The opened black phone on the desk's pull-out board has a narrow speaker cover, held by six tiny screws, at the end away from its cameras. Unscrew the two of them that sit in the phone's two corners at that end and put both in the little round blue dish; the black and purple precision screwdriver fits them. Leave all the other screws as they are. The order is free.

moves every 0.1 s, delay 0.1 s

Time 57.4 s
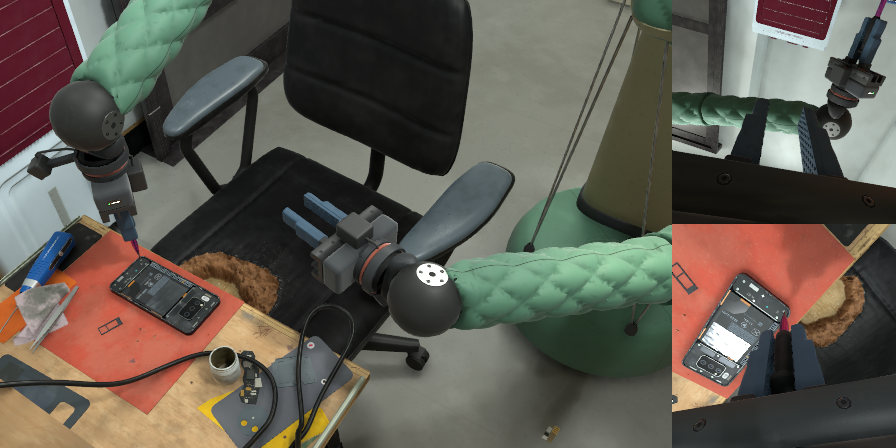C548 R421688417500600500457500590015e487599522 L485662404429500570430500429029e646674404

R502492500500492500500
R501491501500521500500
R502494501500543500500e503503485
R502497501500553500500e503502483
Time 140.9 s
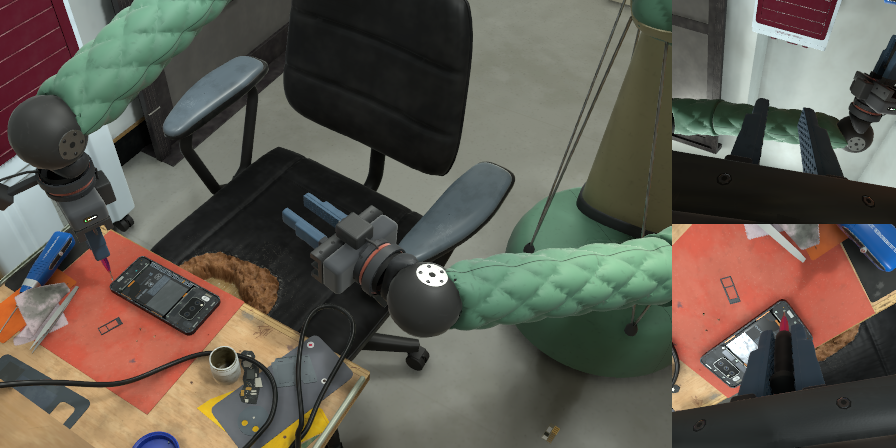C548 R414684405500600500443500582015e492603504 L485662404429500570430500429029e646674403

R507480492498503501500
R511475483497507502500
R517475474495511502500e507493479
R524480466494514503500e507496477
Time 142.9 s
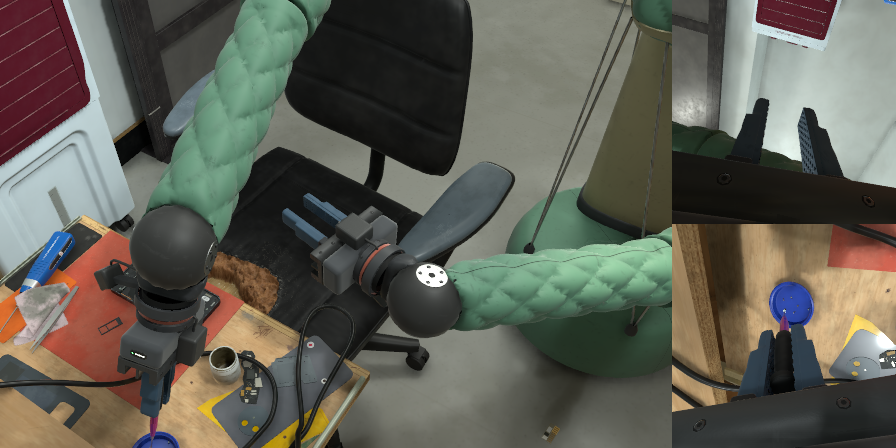C548 R444684344478591465526540588015e503605480 L485662404429500570430500429029e646674404

R503500504 L502498501
hold
hold
hold
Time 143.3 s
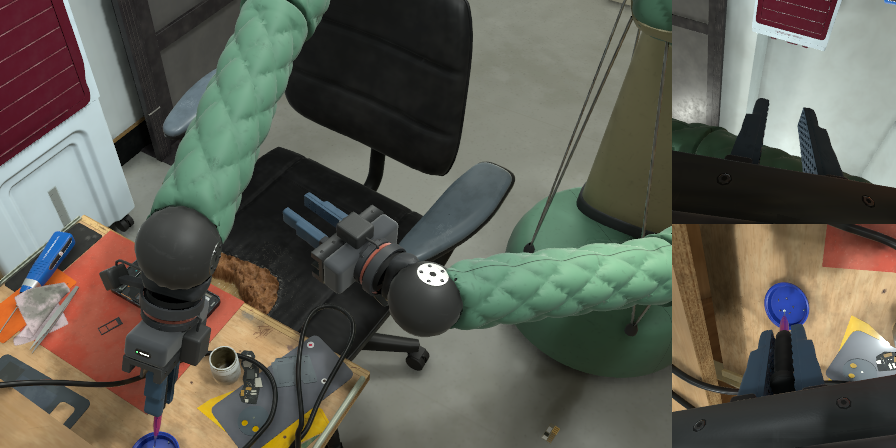C548 R445685344478591464526541588015e502605481 L485662404428500570430500428029e646674404

hold
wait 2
R501497502
hold
R501497502
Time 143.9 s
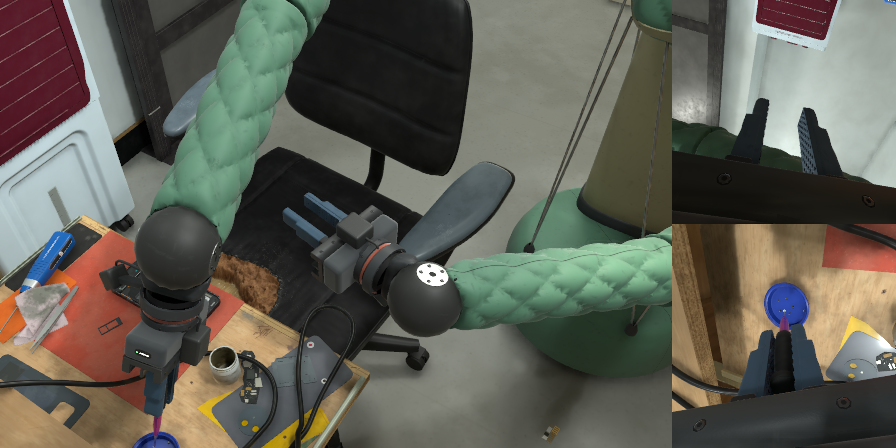C548 R445685345477591465526541588015e502605481 L485662405429500570430500429029e646674404

hold
hold
hold
R501502500
R501506499
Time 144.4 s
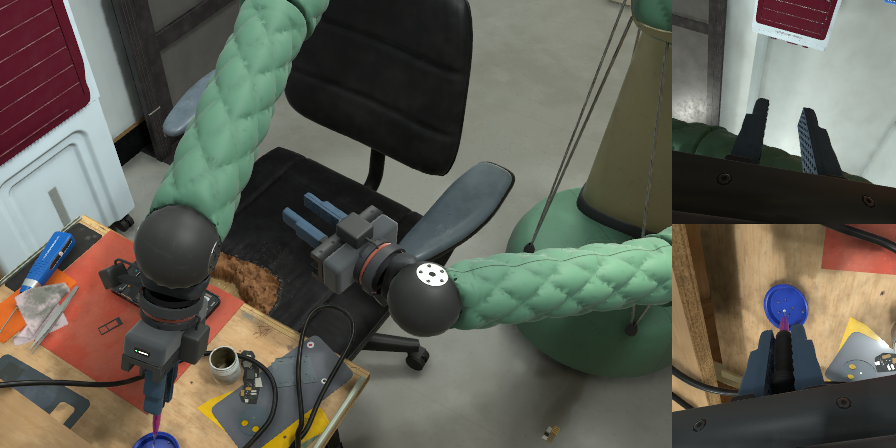C548 R445685345477591464526541588015e502605481 L485662404429500570430500429029e646674404

R501506499
R500502500
R501499501
R503498502
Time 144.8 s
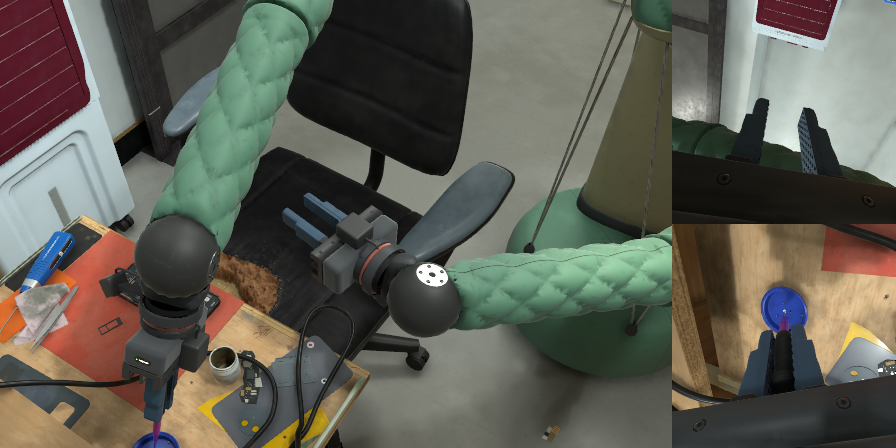C548 R444688344478591465526541588015e503607480 L485662404429500570430500429029e646674404

R507497509
R512497518e495500511
R515497523
R515496520
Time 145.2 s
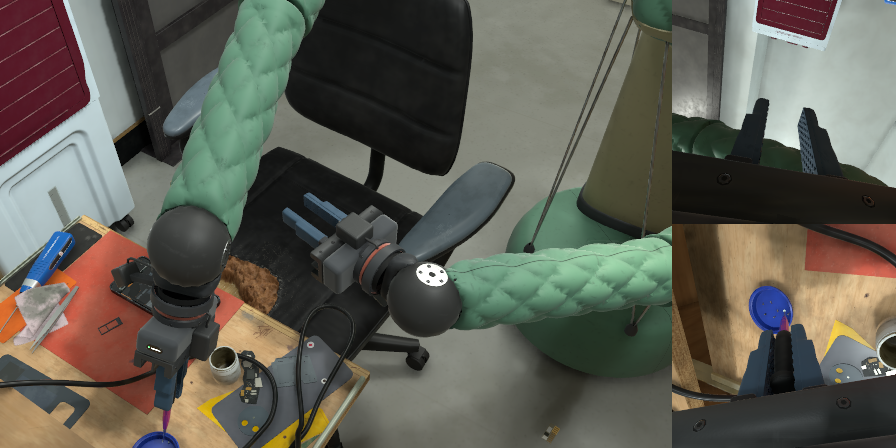C548 R448688350477590464525541587015e498604488 L485662405429500570430500429029e646673404

R511498513
R505496505
R502490501 L501498499
R502484501
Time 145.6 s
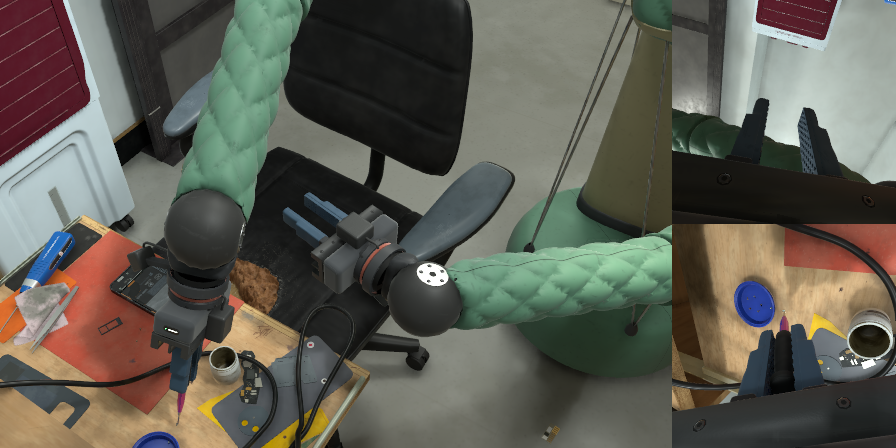C548 R450687354477591465526541588015e497604492 L485662404429500570430500429029e646673404

R502486501
hold
L502498501
hold
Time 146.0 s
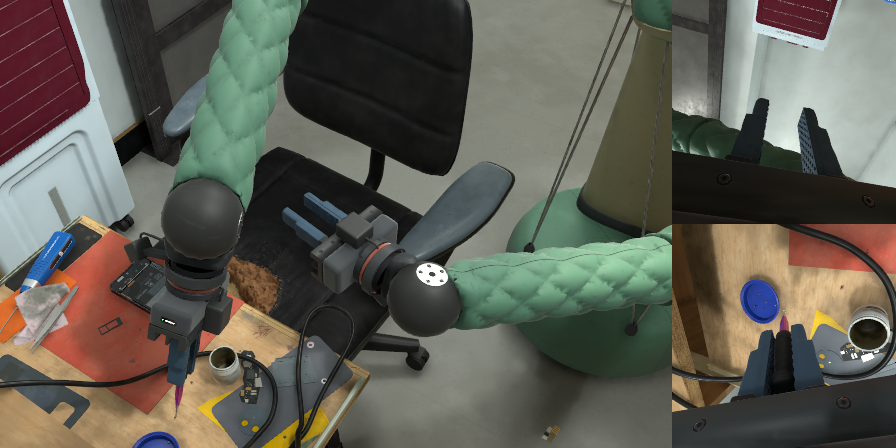C548 R450684354477591464526541588015e496602493 L485662404429500570430500429029e646673404

hold
R501497501
R502497501
R502497500
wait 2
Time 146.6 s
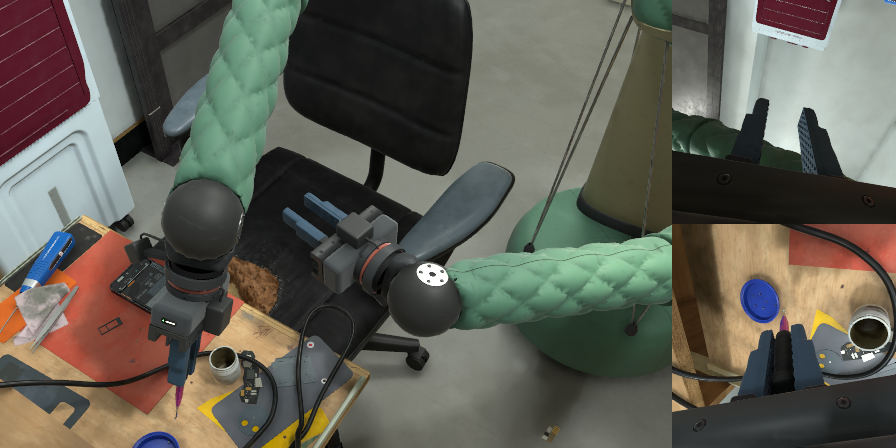C548 R450684353477591464526541588015e496602493 L485662404429500570430500429029e646673404

hold
R501498500498506498500
R501497499497513495500
R500497497494523491500e508507484
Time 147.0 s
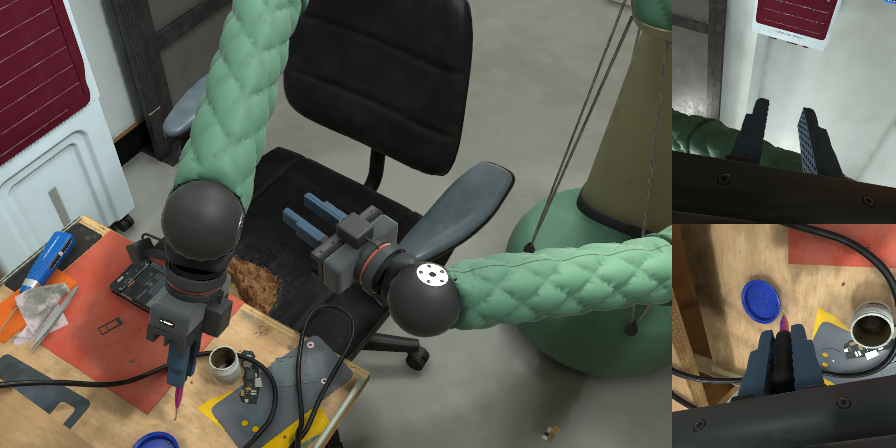C548 R450684353477591464532542585015e496602493 L485662404429500570430500429029e646673404

R499497495492533488500
R498497495490540485500
R498497495489544483500e510513480
R497497494488546482500e511511479
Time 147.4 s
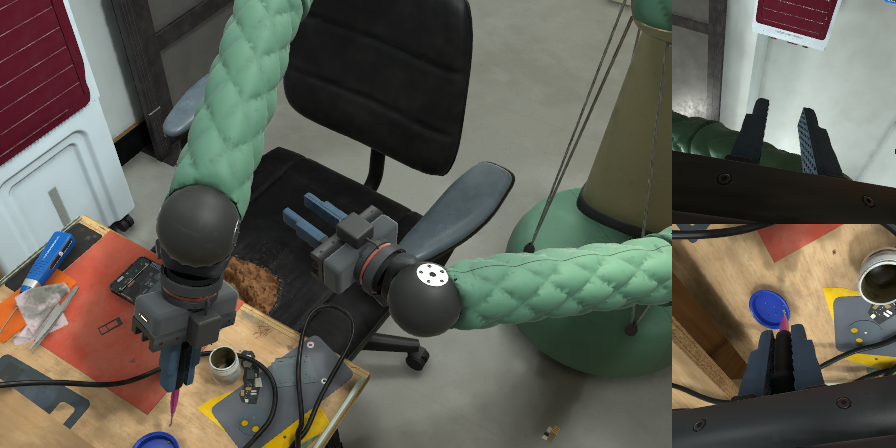C548 R449684351477591465581538544015e498603490 L485662404429500570430500429029e646674404

R498497494488545483500e511511479
R498497494488546482500e511513478
R498498494489545482500e513513477
R498498494489545482500e513513476
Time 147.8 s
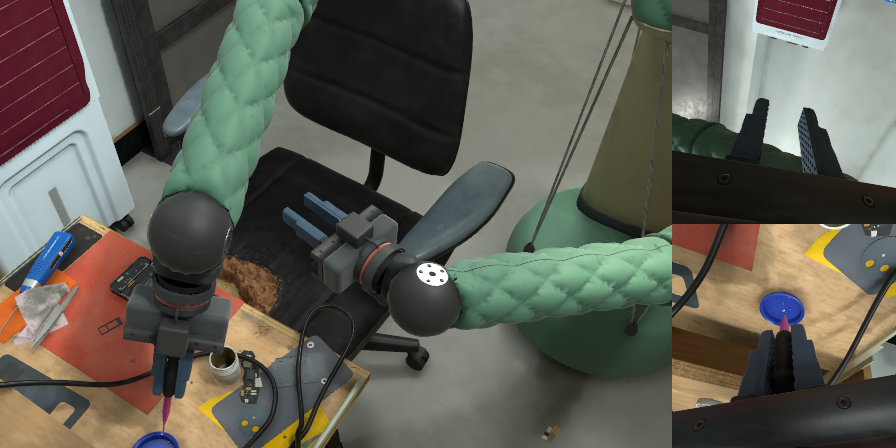C548 R447683348477591464597519486015e499604487 L485662404429500570430500429029e646674404

R498496494489545483500
R498496494489545483500
R498496494488545483500
R498497494488546483500e514511475
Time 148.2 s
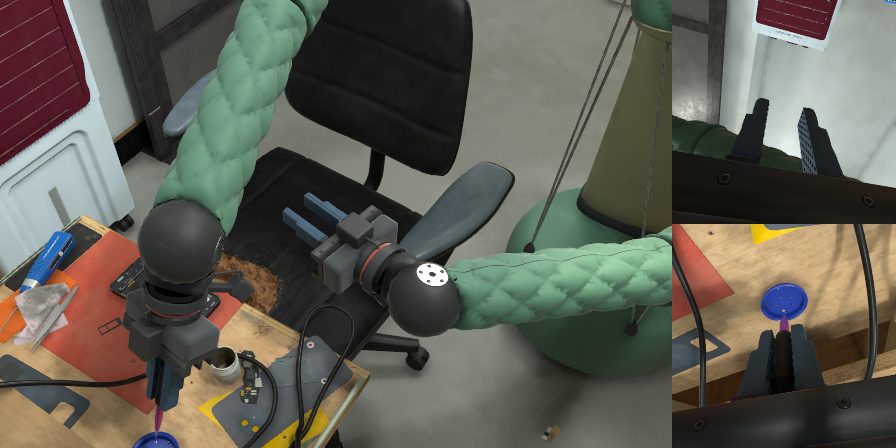C548 R446683345478591465569489428015e501606483 L485662404429500570430500429029e646674404

R497497494488546482500e515509473
R498496494489545483500
R498496496489543484500
R502499499491534487500
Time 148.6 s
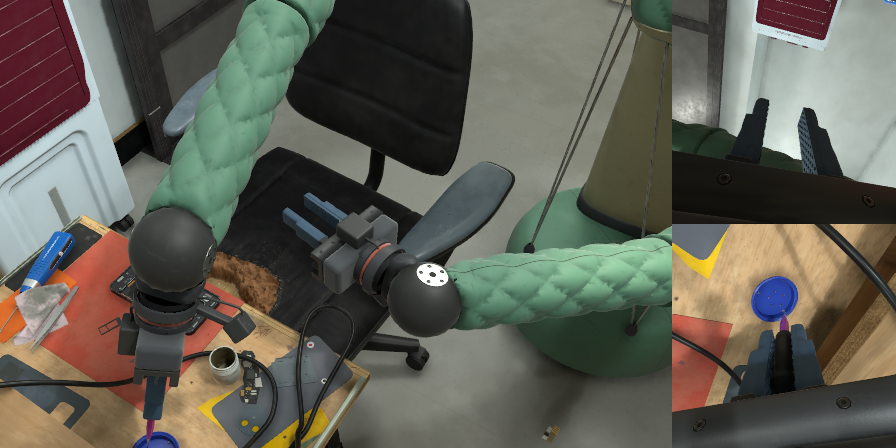C548 R444683342477591465506465406015e504607479 L485662404429500570430500429029e646674404

R503501504494523491500
R504501506497511496500
R505500506499504499500
hold
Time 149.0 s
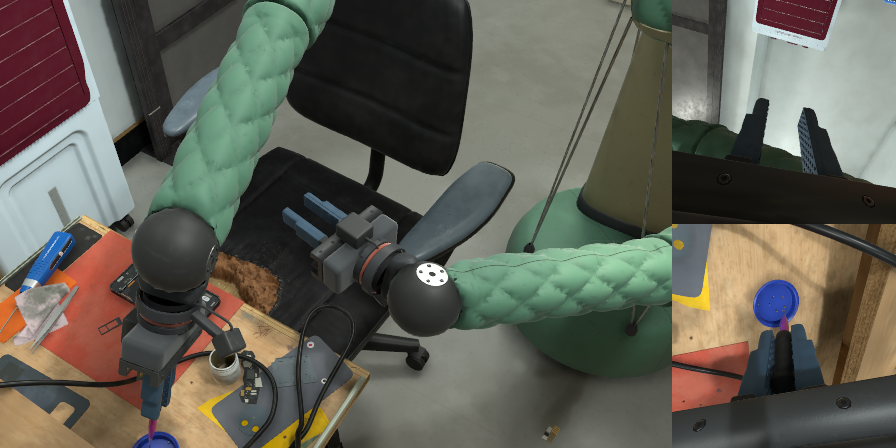C548 R445684344477591464475459412015e503609481 L485662404429500570430500429029e646674404

R502498502
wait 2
R502497501
R502498501
R503502500
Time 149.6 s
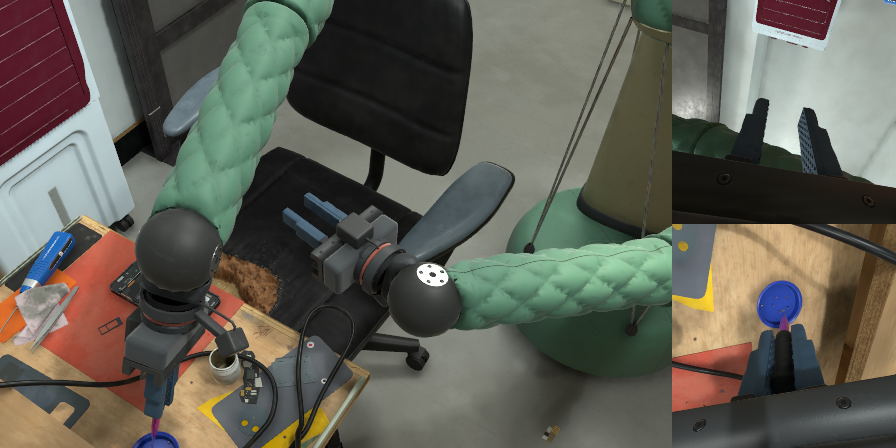C548 R445685344477591465475459412015e503609481 L485662404429500570430500429029e646674404

R503506499
R502507499
R501504499e513509481
hold
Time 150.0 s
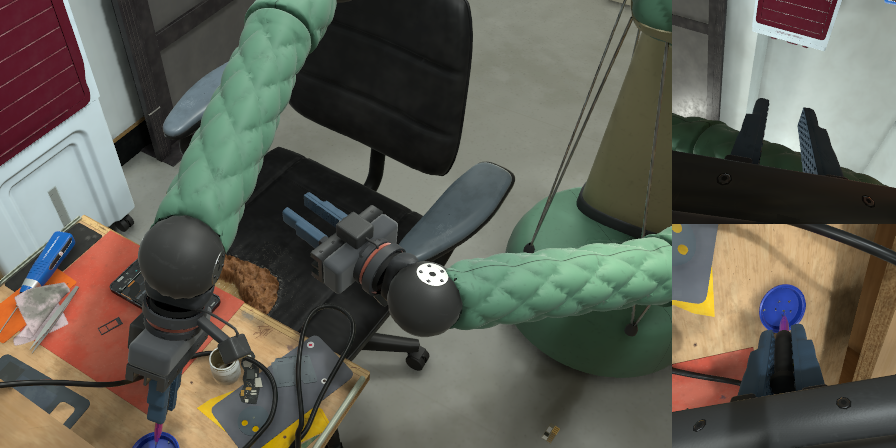C548 R445688343477591465475459412015e503610480 L485662404429500570430500429029e646674404

R503496502
R508497510
R512497518
R514497523
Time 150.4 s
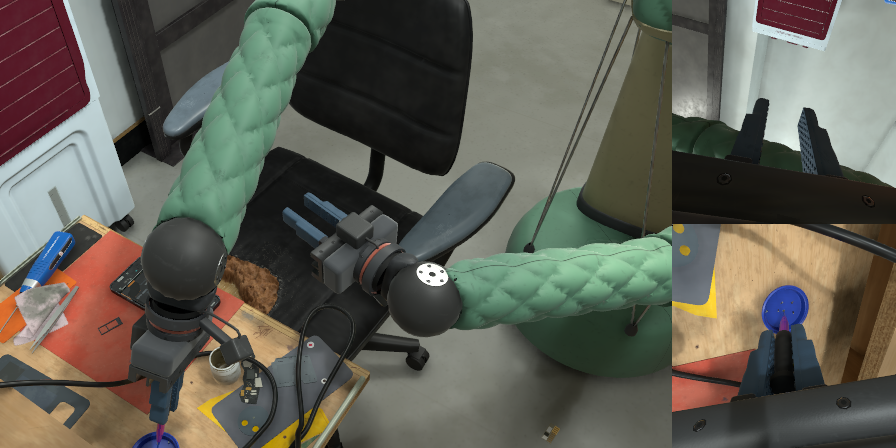C548 R447688346477591465475459412015e501609485 L485662404429500570430500429029e646674404

R515497521
R511497513
R506496504
R502490500e505501488
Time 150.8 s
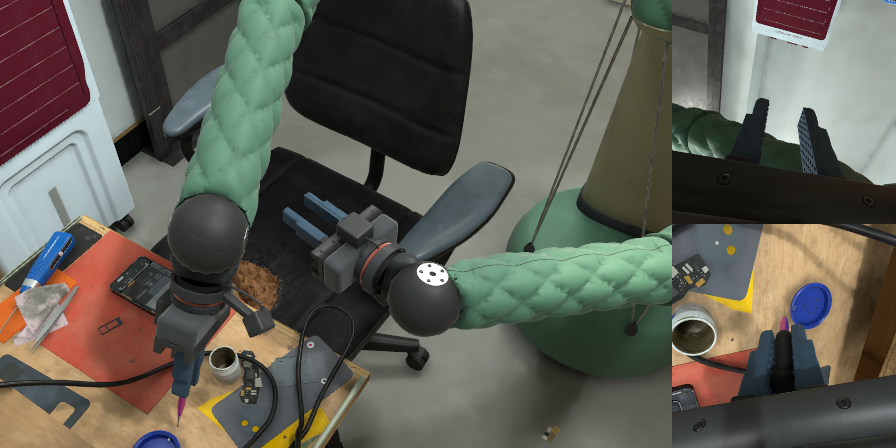C548 R451688353477591464475459412015e497608492 L485662404428500570430500428029e646674404

R502484501e504498491 L501498500
R501486502e504501491
hold
hold
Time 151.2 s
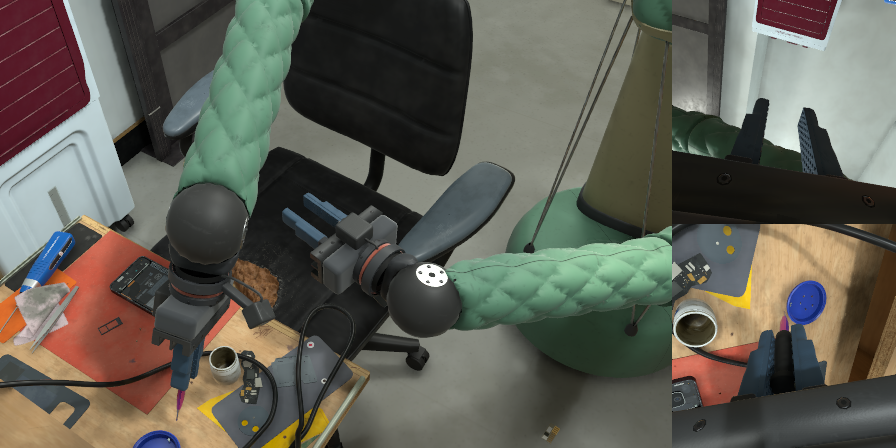C548 R451684353477591464475459412015e496605493 L485661404429500570430500429029e646673404

hold
L502498500
R502497501
R502495502
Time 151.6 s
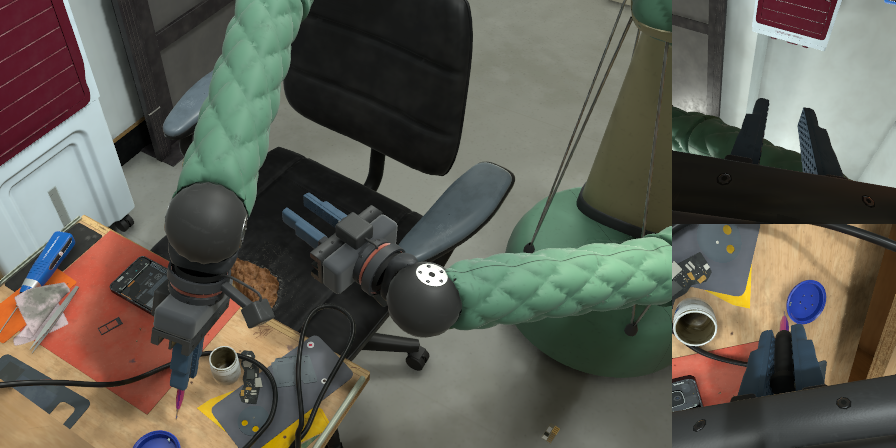C548 R451684353477591464475459412015e496605493 L485662404429500570430500429029e646674404

R502491503
R505484507501498500500
R508475514503495501500
R508472523506490501500
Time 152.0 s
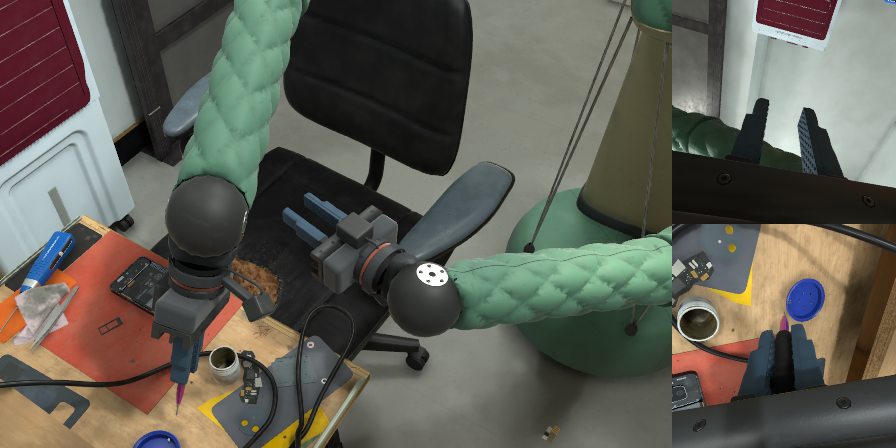C548 R452681354477591465476460412015e495604495 L485662404429500570430500429029e646674404

R508473531508487501500e494490513
R505478537509485501500e494489519
R502482542510483501500
R499485546510482501500
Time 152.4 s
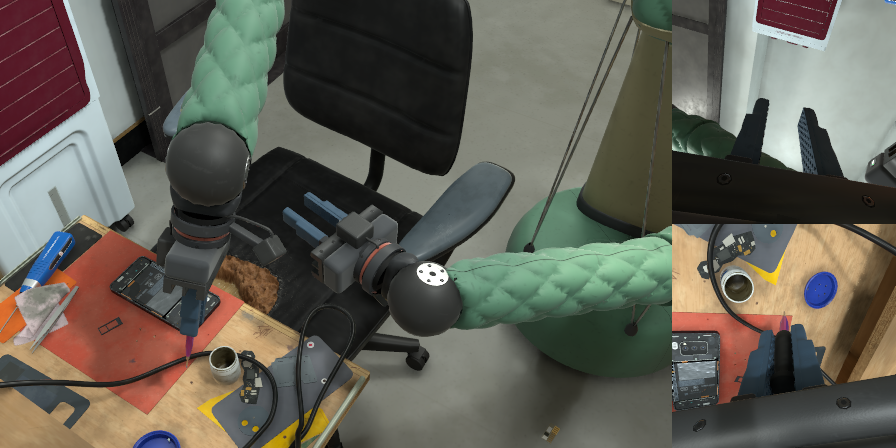C548 R454670368482594471496470405015e490595509 L485661404429500570430500429029e646673404

R498487547510481500500
R498487547509481500500
R498486548509481499500
R498486547509482499500e496495523
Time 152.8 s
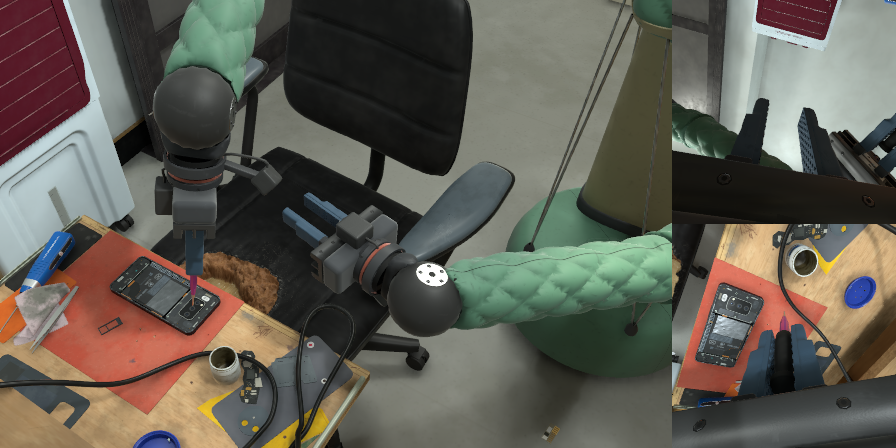C548 R453666385487597479519481404015e487593521 L485662404429500570430500429029e646673404

R498485547509482499500e497493522 Le492497502
R499486547509481498500e498495522 L499498502
R500487547508480498500e498497522 L495497506
R506489544508480497500 L488498514
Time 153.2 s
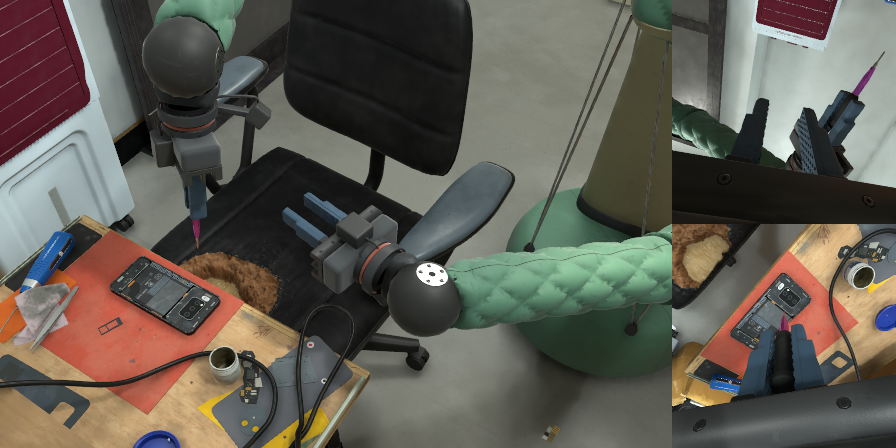C548 R452661405492599488544492410015e485590535 L485662405429500570430500429029e646673404

R514491538508482497500 L480498522
R522494530507484497500 L474498527
R527496523505486497500 L472498529
R524497515504491498500 L476498525500499500500e471483519
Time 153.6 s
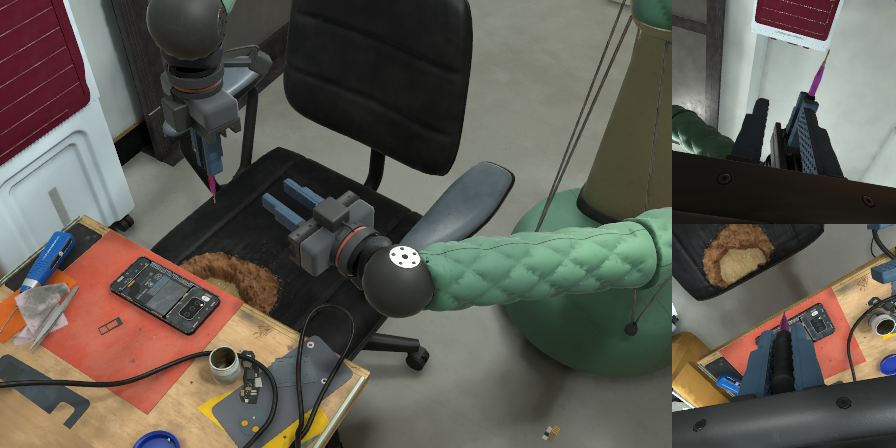C548 R457658421498600497566499425015e485588547 L477662413429500570430500429029e638671409

R517498508502496499500 L484498518e477485513
R510498504 L493498509
hold
L501497501
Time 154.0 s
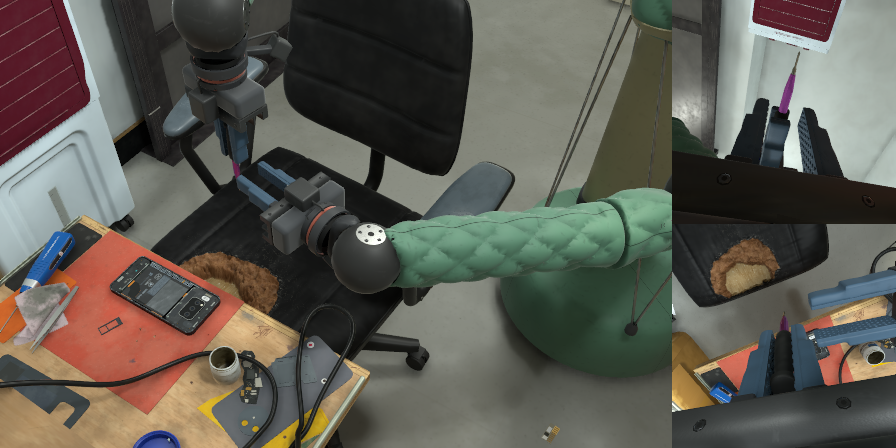C548 R464657425500600500572500430015e485588550 L469662421428500570430500428029e631668414

hold
hold
L501498501
R502498500
R502499500
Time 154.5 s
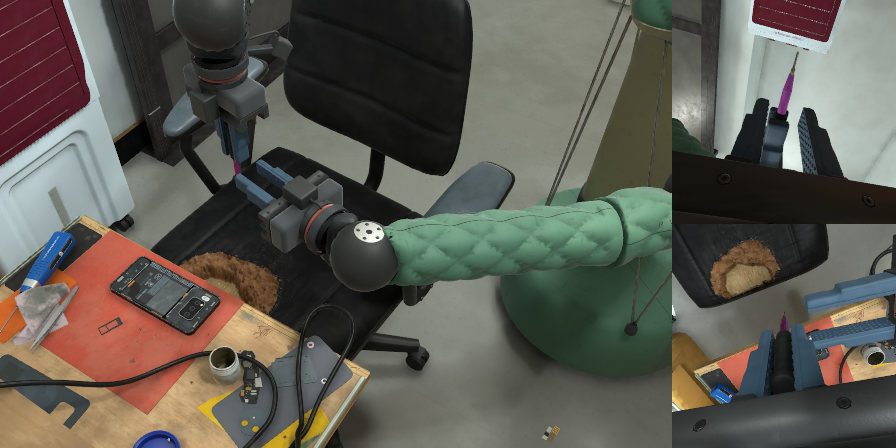C548 R464657425500600500572500430015e485588550 L468662421428500570430500428029e631668414

R502499500
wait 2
L502497500
R501498500
L500498502
L498498504
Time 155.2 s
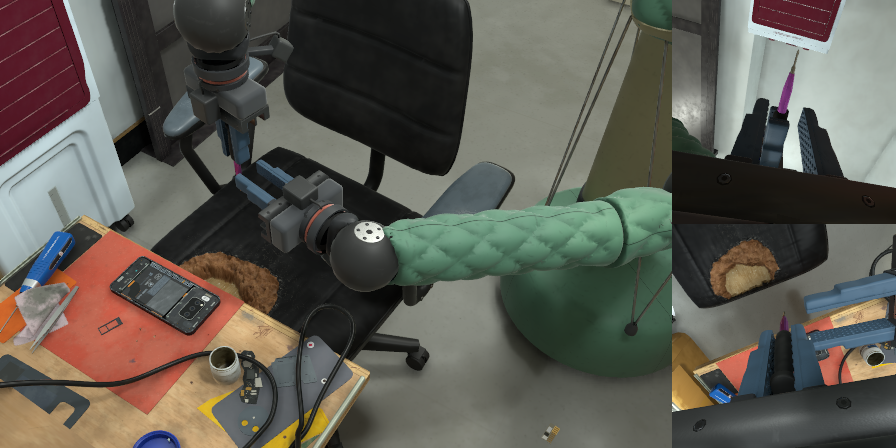C548 R464658425500600500572500430015e485589550 L468662421428500570430500428029e631668414

L495497507
L493497508
L492497510
L493498509
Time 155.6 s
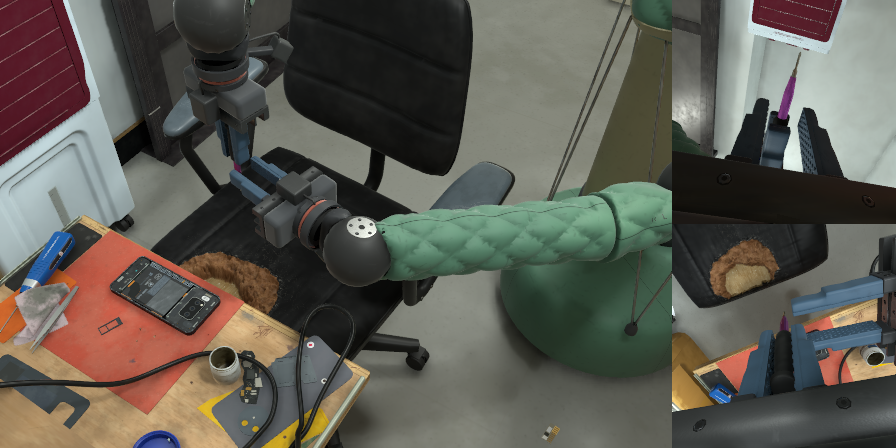C548 R464658425500600500572500430015e485589550 L465662424428500570430500428029e628666417

L495497508
L497498504
L499498502
L501497501
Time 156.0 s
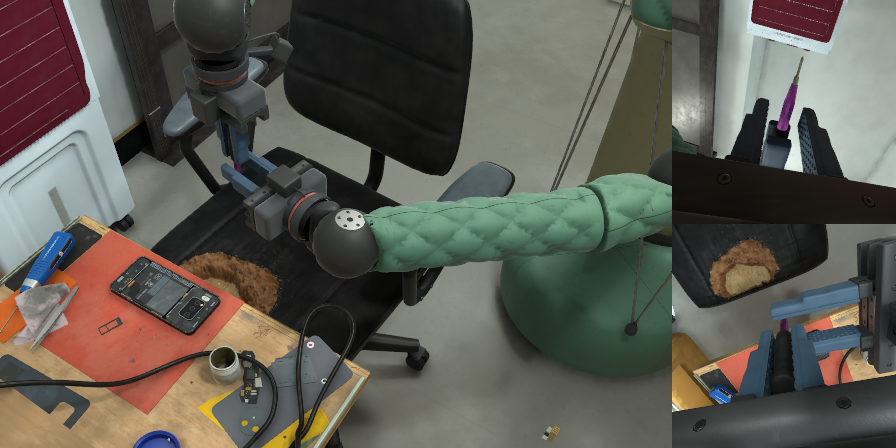C548 R464658425500600500572500430015e485589550 L462662426428500570430500428029e626665419

L502497501
L502497501500500500472
hold
hold
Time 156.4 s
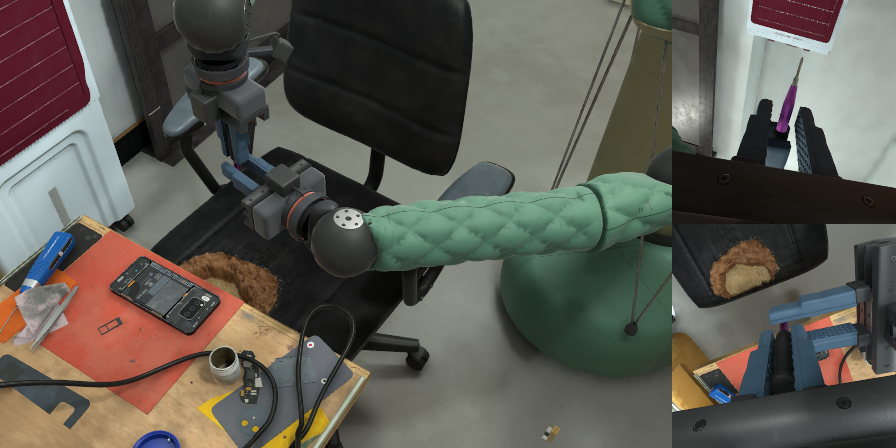C548 R464658425500600500572500430015e485589550 L462662427428500570430500428012e626665419

hold
L502498500
hold
hold
R502498500500499500519
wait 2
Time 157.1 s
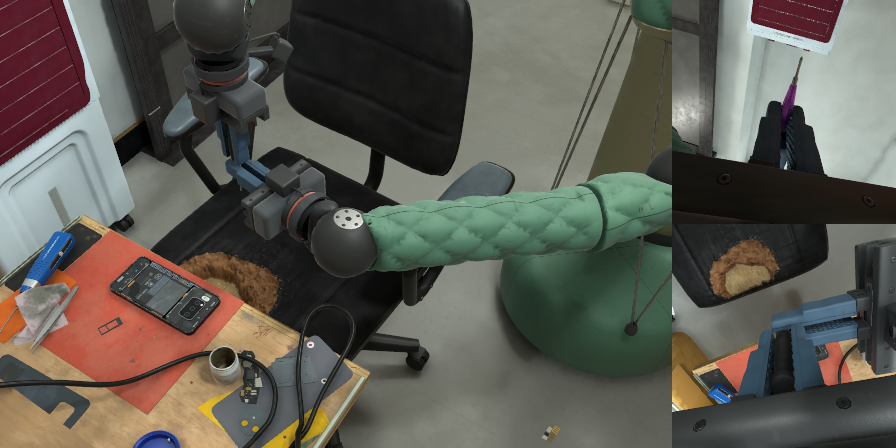C548 R464658425500600500572500431016e485589550 L462662426428500570430500428008e626665419

hold
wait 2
R501497501
R501495501
R501493500 L502497500504500496500
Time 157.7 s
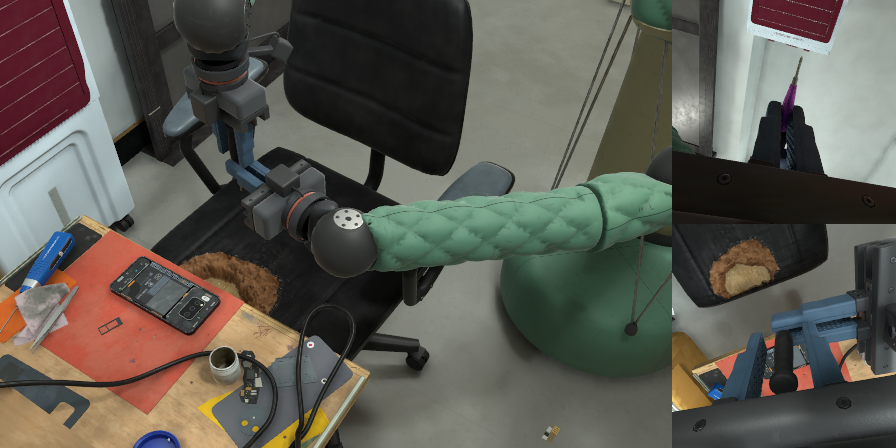C548 R464658425500600500572500431034e485589550 L462662427428500570430500428008e626665419

R501491499 L502497500511500489500
R499491497499500501500 L502498500521500480500e492489500
R497493495498500502500e500499490 L502498500530500471500
R495496494497500503500e500499491 L502498500536500465500
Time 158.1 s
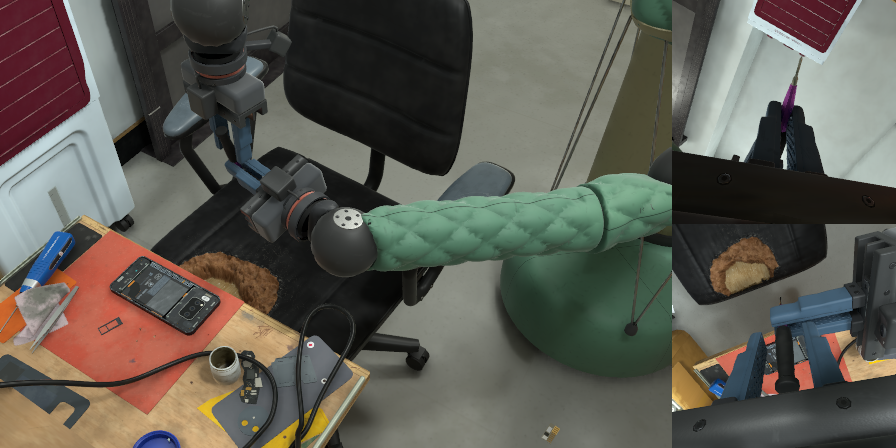C548 R463655424499600499572500431034e485588550 L462662427428500569434532432008e626664418

R495497493497500503500 L502497500538500463500
R494498494497501503500 L502498500539500462500
R494497493497501503500 L502497500539500462500e492488497
R495498494498500503500 L502497500534500467500
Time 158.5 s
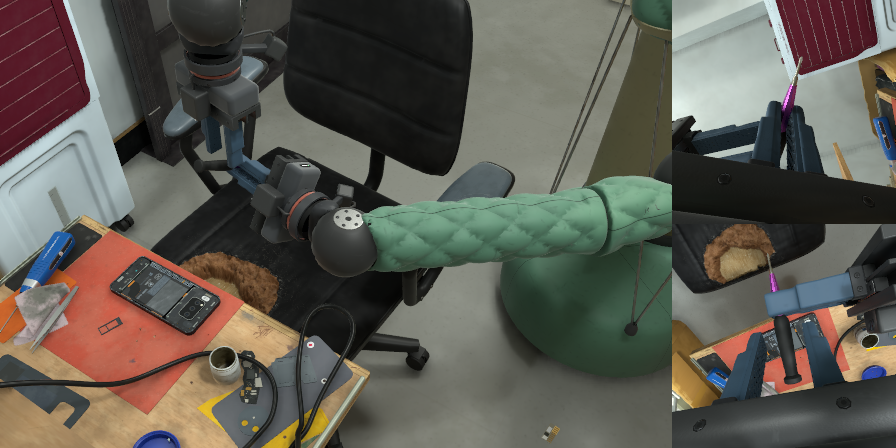C548 R460655421495600494572500430034e485587549 L462662427428500569475593474008e627662414

R498499495498499502500 L502497500526500475500
R500502498499500501500 L502498500516500485500
R501506500 L502498500507500493500
R501511501
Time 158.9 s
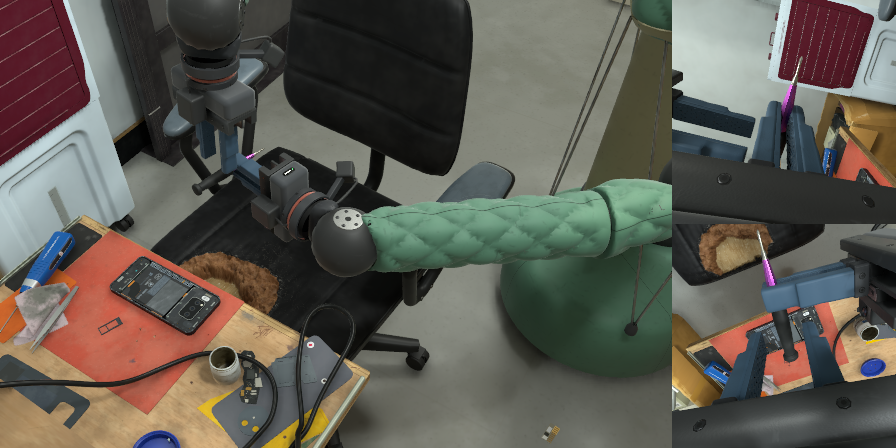C548 R459656419493600493572500430034e485588548 L462662427428500569500600500008e627661413

R502514500
R502513500
R502509500
R501504501
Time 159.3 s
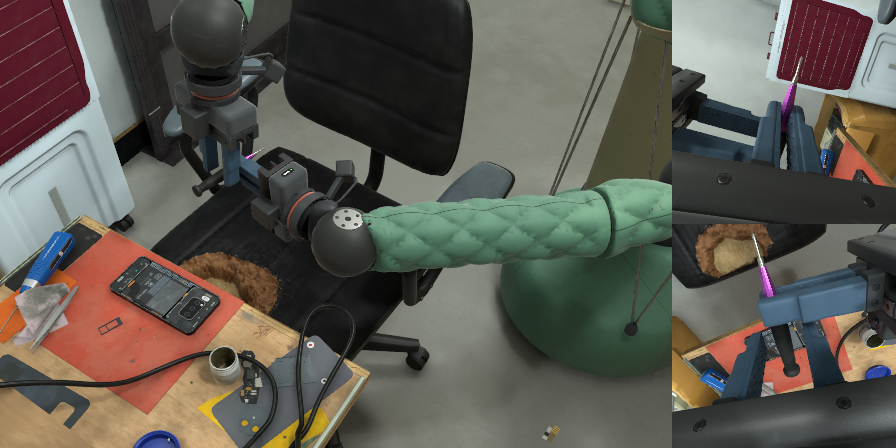C548 R459662419493600493572500430034e485590548 L462662426428500569500600500008e627661413

hold
hold
R502498500500500501466
hold
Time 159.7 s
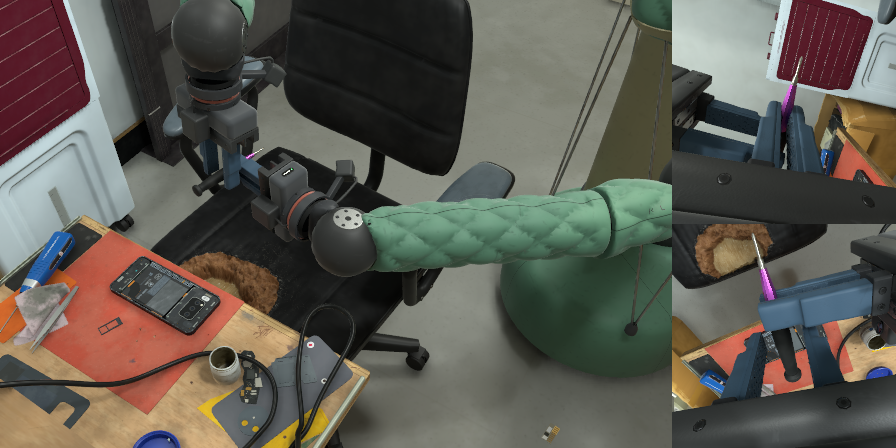C548 R459663419493599493572500430034e485591548 L462662427428500569500600500008e627661413

hold
hold
R502498500
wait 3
L501497501500500500521
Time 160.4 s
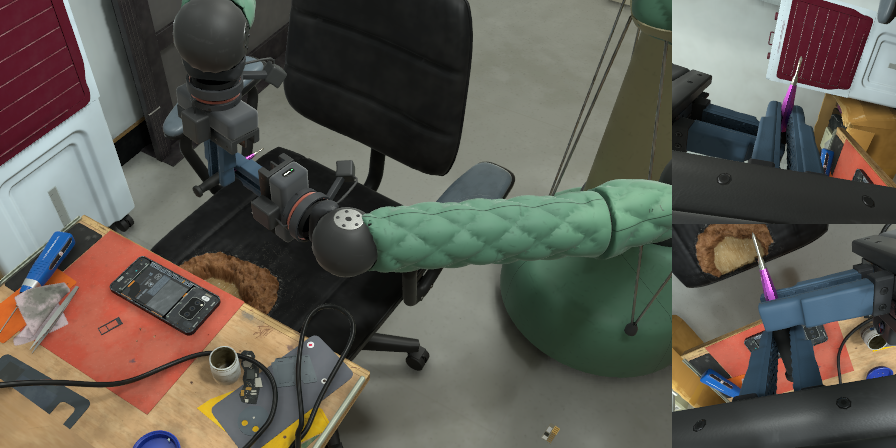C548 R459663419492599493572501430013e485591548 L462662426428500569500600500008e627662413

hold
hold
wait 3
R500498502 L505498497
R497498504 L510498493
